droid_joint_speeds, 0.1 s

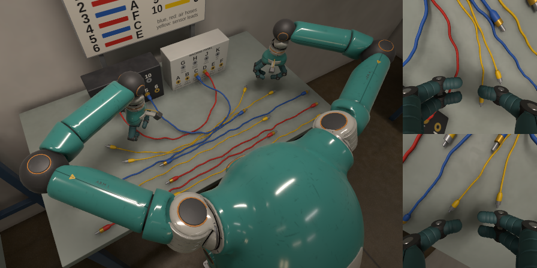R joints 91 95 -59 115 97 -90 -2, 454 -359 98, 7 -6 -100, 70 71 1, 21, tips 0 -20 130, 12 18 131, -12 19 131. L joints 111 72 -75 113 97 -90 20, 475 200 96, 6 5 -100, -70 72 -1, 21, tips 0 20 129, 12 -18 131, -12 -18 131. Torso joints 411. Base. Camera -64 307 850, 46 -31 -83, -53 -85 3

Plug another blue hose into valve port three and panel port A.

[-0.22, 0.63, -0.03, 0.11, 0.16, 0.27, 0.20, 0.83, 0.000, 0.000, 0.000, 0.000, 0.000, 0.000, 0.000, 0.000, 0.000, 0.26, 0.07, -0.22, 0.38, 0.13, 0.09, 0.99, 0.83, 0.000, 0.000, 0.000, 0.000, 0.000, 0.000, 0.000, 0.000, 0.000, -0.009, 0.000, 0.000, 0.00]
